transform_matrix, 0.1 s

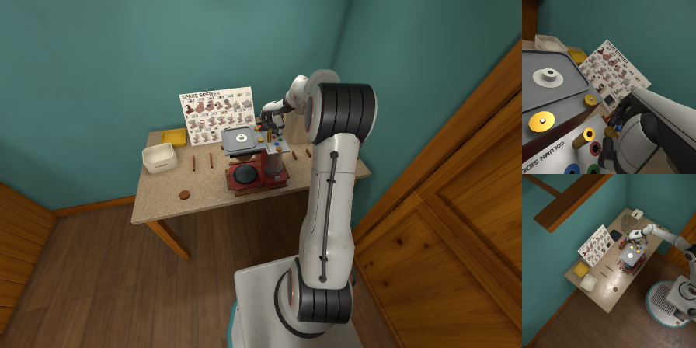R 748 -95 227, -1 1 -100, 91 41 0, 11, tips 23 44 154, 26 88 157, 9 64 89, -14 61 79, -31 59 72. Base. Camera 17 138 827, 62 -15 -77, -24 -97 0
matrix: -0.406 0.914 -0.007 0.748 0.914 0.406 0.009 -0.095 0.011 -0.003 -1.000 0.227; gripper: 0.011; thumb: 0.023 0.044 0.154; index: 0.026 0.088 0.157; middle: 0.009 0.064 0.089; ring: -0.014 0.061 0.079; little: -0.031 0.059 0.072
base: 0.000 0.000 0.000

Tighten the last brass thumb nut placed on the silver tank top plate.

matrix: -0.404 0.915 -0.007 0.748 0.915 0.404 0.009 -0.095 0.011 -0.003 -1.000 0.226; gripper: 0.019; thumb: 0.024 0.036 0.156; index: 0.025 0.096 0.157; middle: 0.009 0.063 0.094; ring: -0.014 0.059 0.082; little: -0.030 0.057 0.075
